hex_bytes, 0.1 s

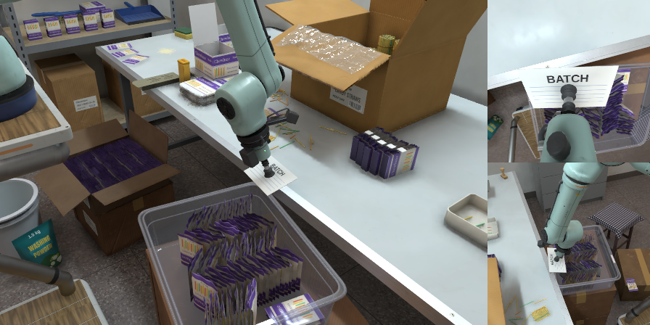R 59 532 764, 34 94 1, 55 -19 -81, 0. Camera 1328, 0 55 84, 100 0 0

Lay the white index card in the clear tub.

7008728217FF7BC81EFFF
